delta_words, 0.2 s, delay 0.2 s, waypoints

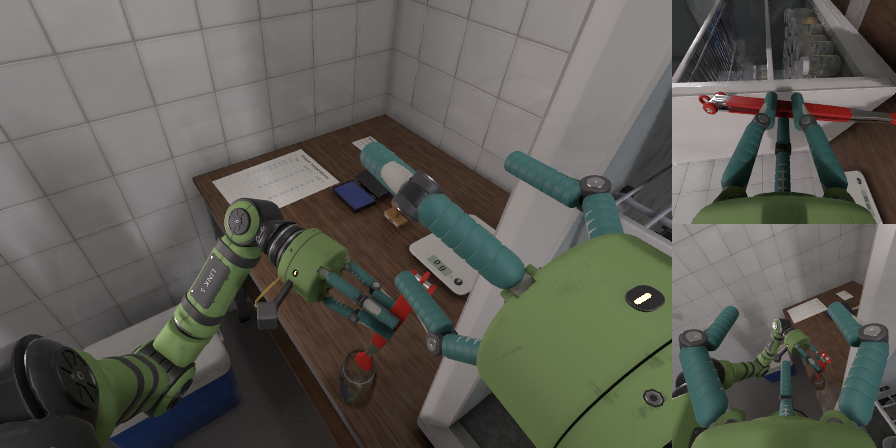R 58 147 175, -39 12 92, 88 -25 40, 102. L 68 395 253, 78 11 -61, -37 87 -32, 20. Camera 665, 1 69 73, 100 -1 0

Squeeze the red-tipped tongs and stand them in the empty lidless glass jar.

R right 0 L left 32 down 49 away 21 tipnear 5 tipright 6 close 20
